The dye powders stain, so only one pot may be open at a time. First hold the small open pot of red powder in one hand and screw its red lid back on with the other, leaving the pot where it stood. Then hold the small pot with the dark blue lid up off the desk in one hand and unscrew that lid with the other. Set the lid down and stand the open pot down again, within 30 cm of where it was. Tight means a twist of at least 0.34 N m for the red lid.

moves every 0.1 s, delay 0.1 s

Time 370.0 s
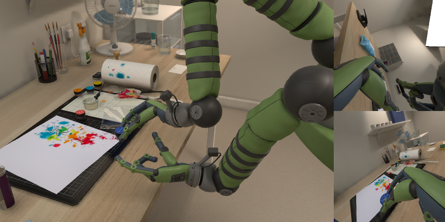C530 R471624441418557492485493599022t516512647i515563644m507536568e528516467 L481633434426475563566496575082t515526641i515392644m507466581e567566384

L491495508t500489504i500512500
L487495511t500484501i500513500
L485494513t500485501i500512500
L484493513i499512500
Rt499506501i500495499 L485493513t499497499i499512500
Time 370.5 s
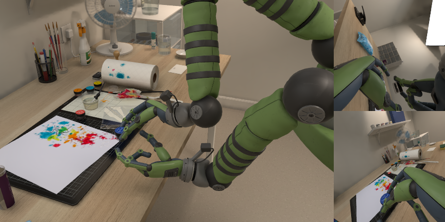C530 R471624441418557492485493599022t516512646i515563644m507536569e528516467 L477631438426475563566496575050t516504645i516411644m507466581e567568385

Rm500499501 L487494511i500512500
Ri501494498 L489495510t500496498i500510500
Rm500499500 L491495508t500495500i500505500
L494496506t500490501i500503500
L496497504t500499500i500502500
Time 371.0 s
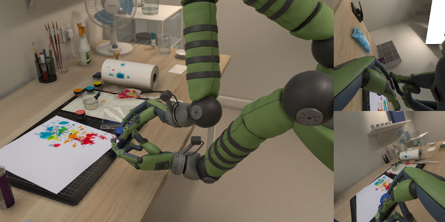C530 R471624441418557492485493599022t516513647i515563644m506536569e528516467 L471629442426475563566496575040t515501645i515426644m507466581e568570387

L498498502t500498500i501505499m500501497
Lt499496500i500501500m500501500
Li500499500
Lt500495501
Lt499498501i500501500m500501500
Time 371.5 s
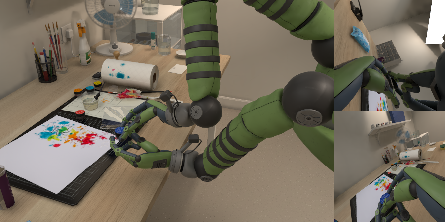C530 R471624441418557492485493599022t516513647i515563644m506536569e528516467 L470629443426475563566495575032t515495646i515428644m506466580e568571388

Lt499499500i500499500
L501498498t499499500i500501500
L501498497499500499500t499497500i500503499m500501498
L501497497t499496500i500505500m500501501
Lt499496500m500501501
Lt500496500i500503501
Lt499495500i500504500
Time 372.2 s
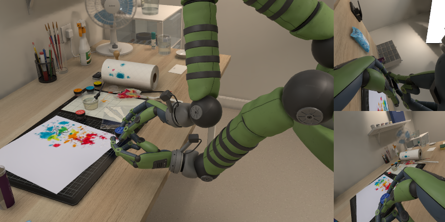C530 R471624441418557492485493599022t516513647i515563644m506536569e528516467 L470629443426476563566495575028t515492646i515432643m506465580e568570387

Lt499495500i500505500
Lt499495500i500505500
Lt499499500i500501499
Lt499495501i500506498m501501499
Lt499490501i501510496m501500496
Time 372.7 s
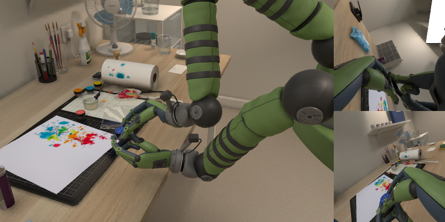C530 R471624441418557492485493599022t516513647i515563644m506536569e528516467 L470629443426476563566495575023t516488646i515435644m506465581e568570387

Rt499506500 Lt499487501i501512496
Rm500500499 Lm500500496
Rt499507500i500494498 Li501512497m500500496
hold
Rt500507501m501500499 Lm500500496
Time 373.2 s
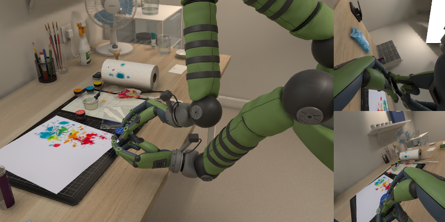C530 R471624441418557492485493599022t515512646i515563644m506536568e528516467 L470629443426476563566496575019t516485647i515436643m506464578e568570387

R501499500500498500500t500508501i501492498
R501498502500491500500t499509501i501491498m500500498 Lm500500496
R500498504500483500500t499509501
R500498505500477500500i501490497 Lm501500496
R499498505499475499500t499509501e512489531
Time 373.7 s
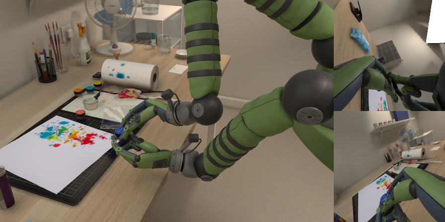C530 R471624441419557485477493597021t516513647i515563644m506537567e529515469 L470629443426476563566495575019t516484647i515436644m506464574e568570387

R499498505499474499500t499511501i501489497 Lm501500496
R498498505499474499500
R498499504500474500500t500512500i502488496
R498498504500475500500 Lt499493500m500500496
R498498503499475500500
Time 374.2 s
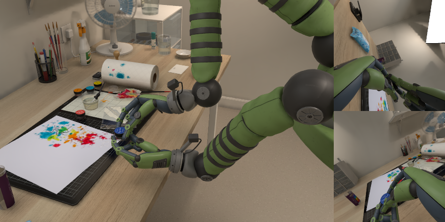C530 R471624442431558457444494583021t515514647i515563644m506537567e535510482 L470629443426476563566495575019t516483647i515435644m507463572e568570387

R497498504499475500500
R497498503499474500500
R497498503500474500500 Lm500500497
R497498502500474500500
R497499502500476499500
